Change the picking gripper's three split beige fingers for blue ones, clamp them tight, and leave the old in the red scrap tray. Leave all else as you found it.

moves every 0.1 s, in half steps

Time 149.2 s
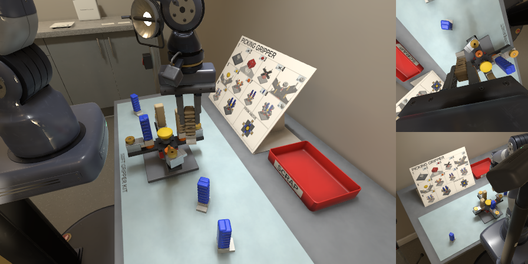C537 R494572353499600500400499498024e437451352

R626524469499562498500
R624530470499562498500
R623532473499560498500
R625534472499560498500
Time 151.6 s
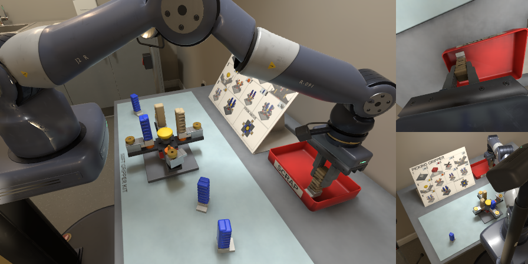C537 R569604335499600500471500596024e493511343

hold
hold
R498500501501500497516
hold
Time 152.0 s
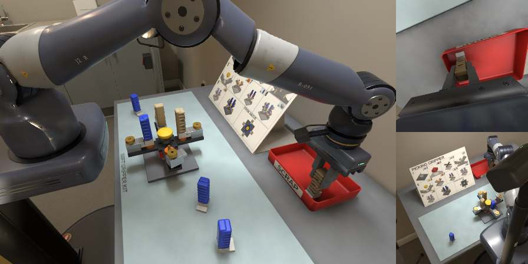C537 R569606335500600500471500596029e493511343

hold
hold
R499498498
hold
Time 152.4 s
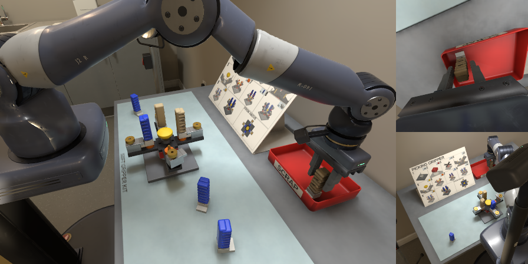C537 R569606335500600500471500596040e493511343

hold
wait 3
R496496502
hold
hold
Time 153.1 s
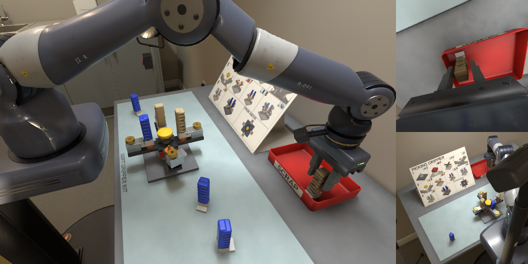C537 R569606335500600500471500596040e492511343

hold
R497470499
R497440499500506500514
R499436498500528500500
